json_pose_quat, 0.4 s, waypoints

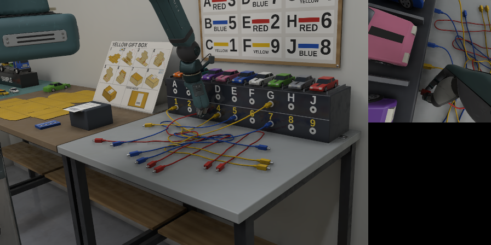R 608 311 37, 22 64 -73, -8 -74 -67, 0, tips 14 39 124, 16 59 126, 7 45 63. Base. Camera -28 -909 407, 41 87 -28, 89 -44 -7
{"arm": {"position": [0.608, 0.311, 0.037], "rotation": [0.355, -0.927, 0.076, -0.092], "gripper": 0.000, "thumb": [0.014, 0.039, 0.124], "index": [0.016, 0.059, 0.126], "middle": [0.007, 0.045, 0.063]}, "base": [0.000, 0.000, 0.000]}

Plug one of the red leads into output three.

{"arm": {"position": [0.606, 0.310, 0.036], "rotation": [0.355, -0.927, 0.075, -0.095], "thumb": [0.018, 0.058, 0.116], "index": [0.020, 0.038, 0.117], "middle": [0.007, 0.045, 0.064]}}
